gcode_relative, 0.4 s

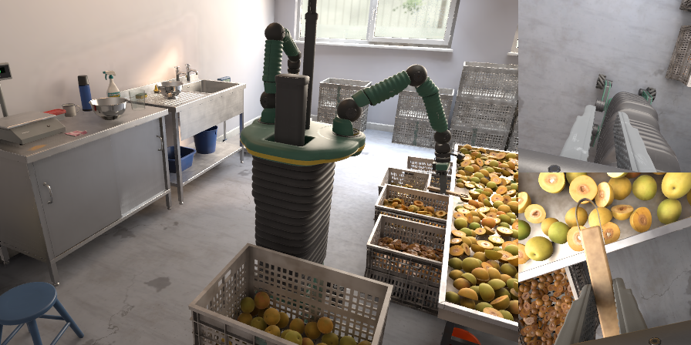R 234 -643 870, -1 -20 -98, -100 5 0, 22. L 380 218 1154, -1 0 -100, 4 -100 0, 24. Base. Camera -1654 -659 1663, 81 43 -39, 48 -88 1

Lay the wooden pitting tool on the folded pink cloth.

T1 G91 G1 X67.9 Y47.2 Z37.3 A-0.2 B0.1 C4.5 S0.0
